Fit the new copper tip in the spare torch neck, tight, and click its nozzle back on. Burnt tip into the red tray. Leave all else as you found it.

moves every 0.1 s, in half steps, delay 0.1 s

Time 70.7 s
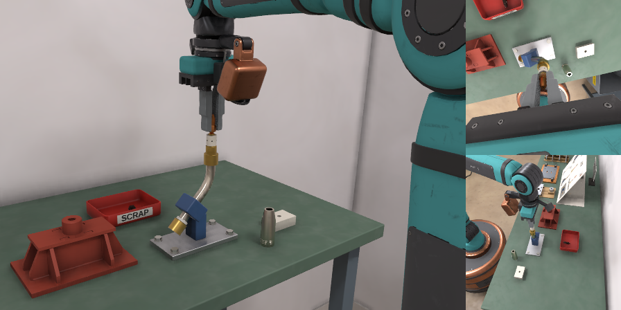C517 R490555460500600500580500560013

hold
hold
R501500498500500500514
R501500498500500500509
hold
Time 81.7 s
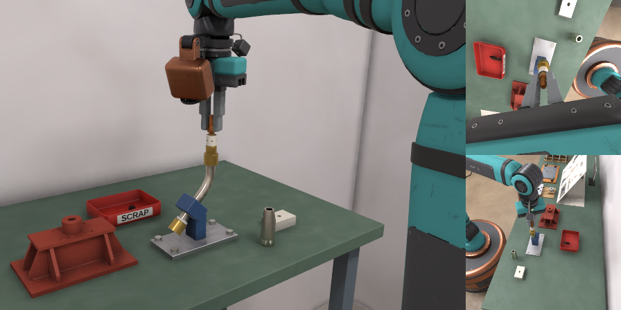C517 R490555460500600500592500460013

R501498497501518502500
R501498497501552502500
R501498497500590500500
R501498497500616500500
R502498499500628500500
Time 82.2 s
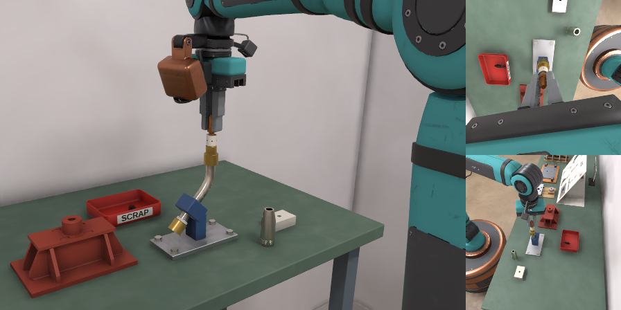C517 R490555460500600500572500430013

R501498498500632500500
R501498498500632500500
R501498498500632500500
R500498498500634500500
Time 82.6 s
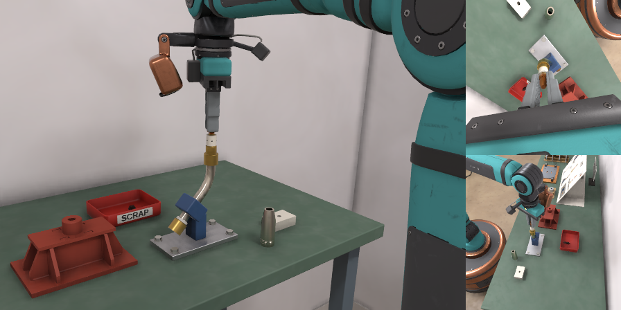C517 R490555460500600500498500400013

R500498498500634500500
R500498500500634500500
R502498499500634500500
R501498499500634500500
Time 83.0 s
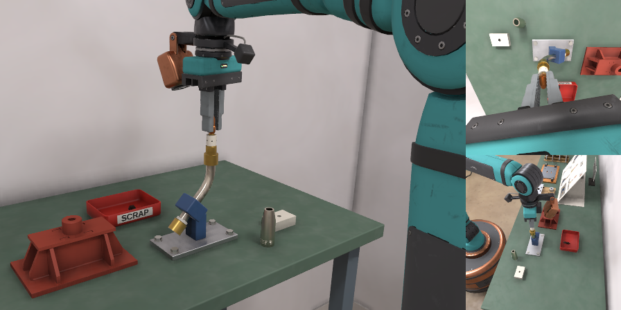C517 R490555460500600499424500435013

R501498498501634498500
R501498498501632498500
R500498498500632500500
R502498500500634500500
